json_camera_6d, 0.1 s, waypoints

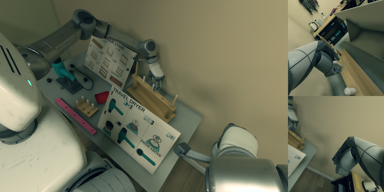R 204 143 403, 11 52 85, 65 -68 33, 0, tips 23 48 87, 19 51 134, 6 47 80, -10 43 71. L 58 -61 908, -8 63 77, -60 -65 47, 26, tips 15 -28 134, 26 -69 135, 7 -71 136, -11 -45 66. Base. Camera 861, 11 -61 -78
{"right": {"position": [0.204, 0.143, 0.403], "rotation": [-0.751, -0.511, 0.418, 0.650, -0.683, 0.333], "gripper": 0.000, "thumb": [0.023, 0.048, 0.087], "index": [0.019, 0.051, 0.134], "middle": [0.006, 0.047, 0.080], "ring": [-0.010, 0.043, 0.071]}, "left": {"position": [0.058, -0.061, 0.908], "rotation": [-0.795, 0.426, -0.433, -0.601, -0.647, 0.469], "gripper": 0.026, "thumb": [0.015, -0.028, 0.134], "index": [0.026, -0.069, 0.135], "middle": [0.007, -0.071, 0.136], "ring": [-0.011, -0.045, 0.066]}, "base": [0.000, 0.000, 0.000]}

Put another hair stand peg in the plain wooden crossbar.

{"right": {"position": [0.203, 0.143, 0.403], "rotation": [-0.748, -0.514, 0.420, 0.653, -0.681, 0.330], "gripper": 0.000, "thumb": [0.023, 0.048, 0.087], "index": [0.019, 0.051, 0.135], "middle": [0.006, 0.047, 0.080], "ring": [-0.011, 0.043, 0.072]}, "left": {"position": [0.058, -0.061, 0.907], "rotation": [-0.795, 0.426, -0.432, -0.602, -0.646, 0.469], "gripper": 0.032, "thumb": [0.015, -0.027, 0.134], "index": [0.025, -0.073, 0.135], "middle": [0.007, -0.074, 0.136], "ring": [-0.011, -0.043, 0.071]}, "base": [0.000, -0.001, 0.000]}
